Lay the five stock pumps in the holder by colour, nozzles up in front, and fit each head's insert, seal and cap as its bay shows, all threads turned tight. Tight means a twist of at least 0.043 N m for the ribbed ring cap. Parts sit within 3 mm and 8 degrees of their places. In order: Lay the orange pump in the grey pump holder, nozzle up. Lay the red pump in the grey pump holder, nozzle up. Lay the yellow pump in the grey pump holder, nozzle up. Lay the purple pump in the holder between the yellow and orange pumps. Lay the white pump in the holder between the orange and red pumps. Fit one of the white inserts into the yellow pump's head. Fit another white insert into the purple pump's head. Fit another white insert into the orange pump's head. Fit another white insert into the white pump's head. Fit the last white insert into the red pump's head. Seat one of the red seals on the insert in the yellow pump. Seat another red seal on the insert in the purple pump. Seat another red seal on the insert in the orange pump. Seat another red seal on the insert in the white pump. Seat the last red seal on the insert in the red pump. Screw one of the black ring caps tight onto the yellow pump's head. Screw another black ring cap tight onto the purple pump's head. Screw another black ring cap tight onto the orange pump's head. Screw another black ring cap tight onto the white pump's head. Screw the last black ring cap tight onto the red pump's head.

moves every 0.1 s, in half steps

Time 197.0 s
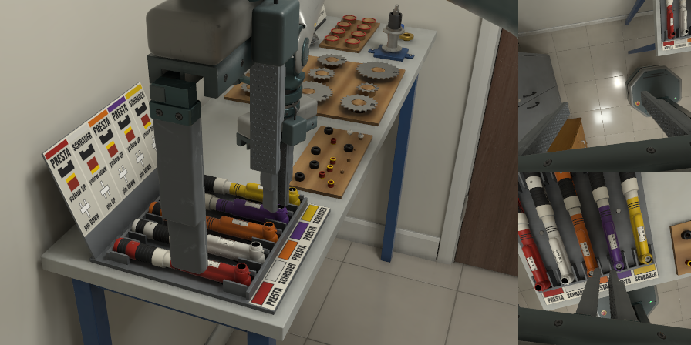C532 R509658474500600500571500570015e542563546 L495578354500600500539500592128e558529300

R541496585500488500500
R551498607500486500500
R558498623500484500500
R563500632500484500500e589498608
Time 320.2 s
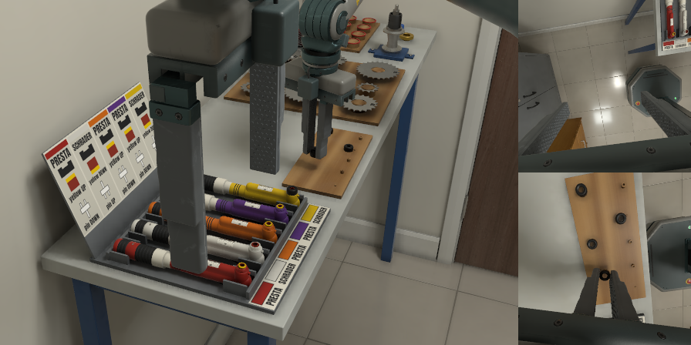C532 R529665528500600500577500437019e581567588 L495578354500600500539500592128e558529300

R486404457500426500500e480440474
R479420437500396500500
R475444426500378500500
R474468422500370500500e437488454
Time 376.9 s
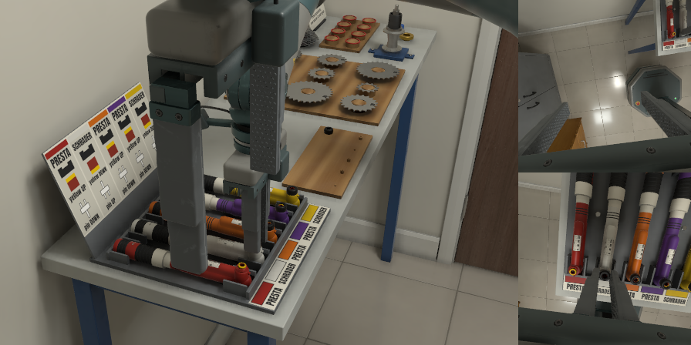C532 R501664454500600500547500588019e532573529 L495578354500600500539500592128e558529300

R504500501500644500500
R504500501500644500500
R504500501500644500500
R504500503500644500500
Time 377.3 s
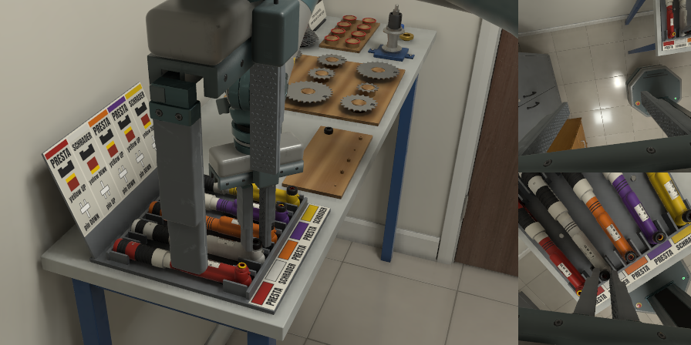C532 R501664453500600500596500529019e533570528 L495578354500600500539500592128e558529300

R502500502500644500500e500482490
R502500500500644500500
R502500500500646500500
R502500500500646500500
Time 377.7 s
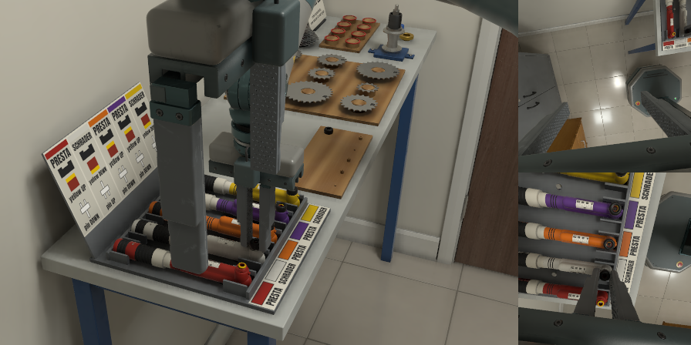C532 R501664454500600500588500453019e533567527 L495578354500600500539500592128e558529300

R502500500500644500500
R504500501500644500500e501476486
R504500501500644500500
R504500501500644500500
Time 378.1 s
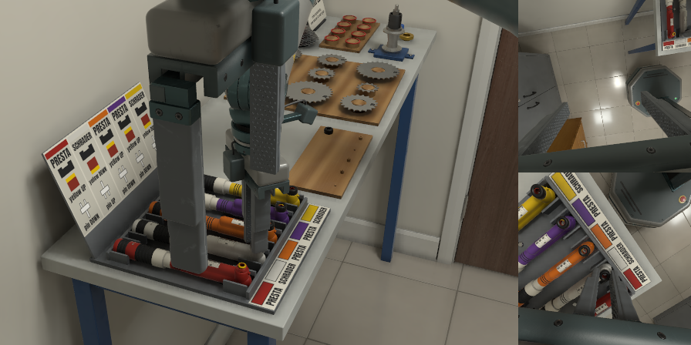C532 R501664454500600500529500404019e533564525 L495578354500600500539500592128e558529300

R502500500500644500500
R502500500500644500500
R502500500500644500500
R502500502500638500500
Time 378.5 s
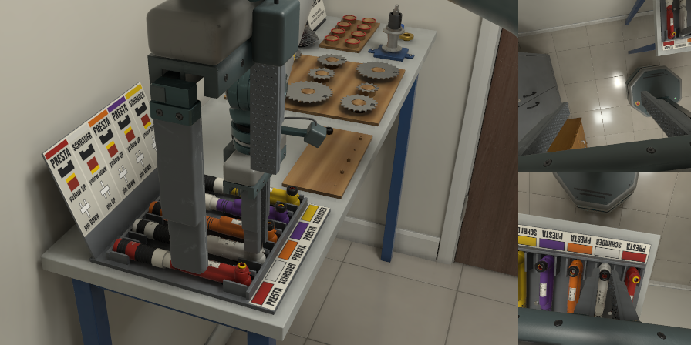C532 R501664454500600500453500412019e533560523 L495578354500600500539500592128e558529300

R502500500500602500500
R502500500500558500510
R502500500500524502506
hold
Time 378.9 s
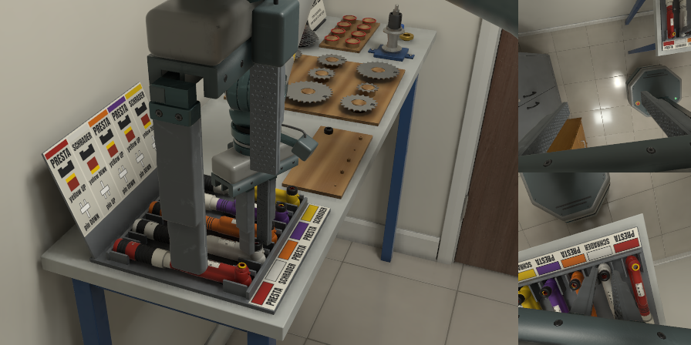C532 R501664453500600500426500433025e534557522 L495578354500600500539500592128e558529300

hold
hold
R502498502500500500500
hold
hold
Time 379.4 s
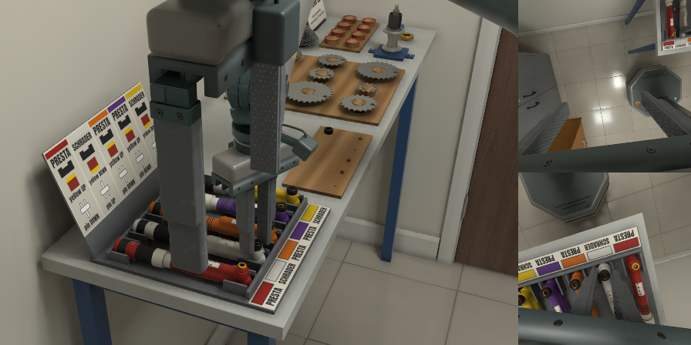C532 R501664454500600500426500433025e534557522 L495578354500600500539500592128e558529300

hold
R504498501
hold
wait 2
R502498500500454500500e498508500
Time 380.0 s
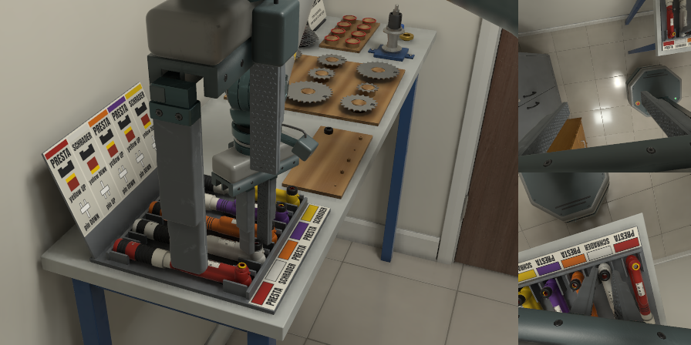C532 R501664454500600500426500433025e534557522 L495578354500600500539500592128e558529300

R502498500500408500500
R502498500500368500500
R504498501500354500500
R504498501500348500500
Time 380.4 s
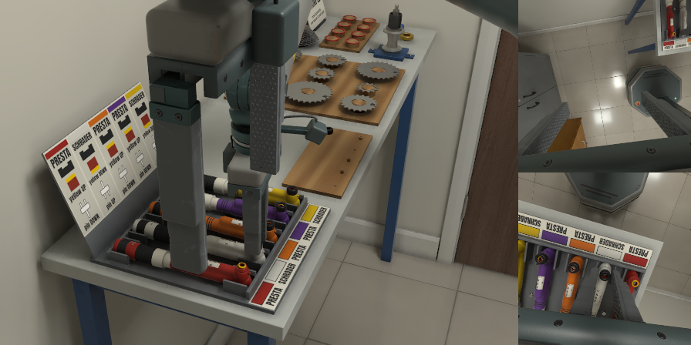C532 R501664454500600500484500401025e533560524 L495578354500600500539500592128e558529300

R504498501500346500500
R502498502500346502500e497528514
R502498500500346502500
R502498502500346502500
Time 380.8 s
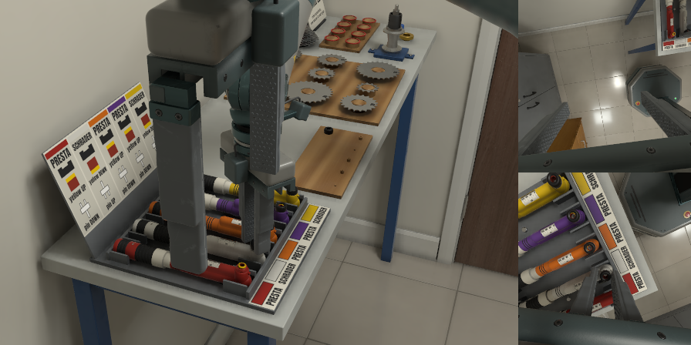C532 R501664454500600500554500416025e533565526 L495578354500600500539500592128e558529300

R504498501500346500500
R504498501500346500500
R502498500500346500500e497522504
R502498500500346500500
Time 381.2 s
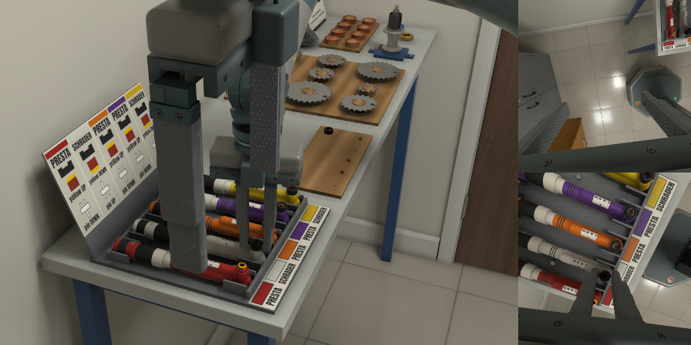C532 R501664454500600500600500494025e533569528 L495578354500600500539500592128e558529300

R502500502500346500500
R502498502500346500500
R502498502500346500500
R504498503500346500500e498518502
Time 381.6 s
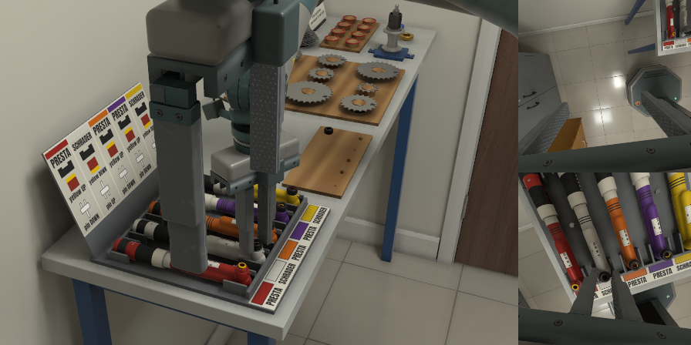C532 R501664454500600500571500570025e533572529 L495578354500600500539500592128e558529300

R504500501500346502500
R502498500500346502500
R502498500500354502500
R502498500502392500500
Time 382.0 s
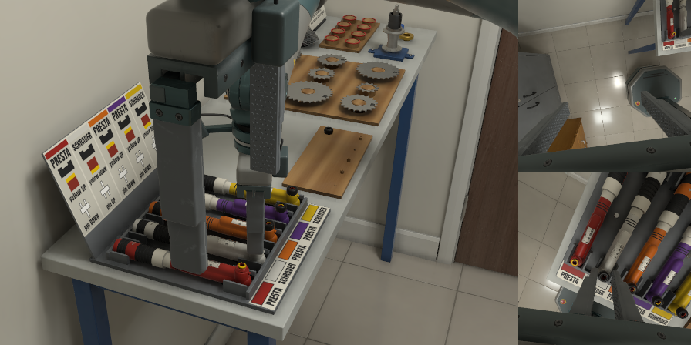C532 R501664454500600499506501600025e533575530 L495578354500600500539500592128e558529300

hold
hold
R504498501500492500500
hold
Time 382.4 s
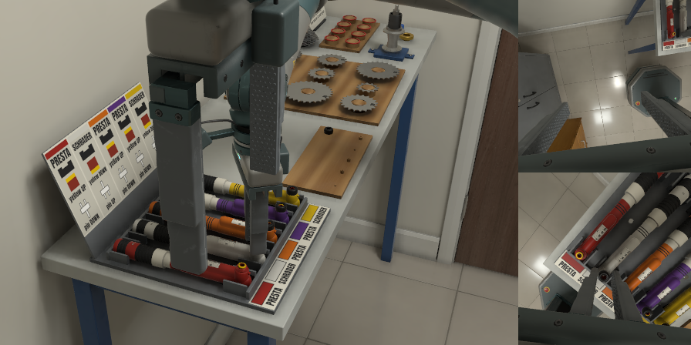C532 R501664454500600500479500598025e532575530 L495578354500600500539500592128e558529300

R504498501500500500494
hold
R502498500500500500494
hold
R502498502500508500494
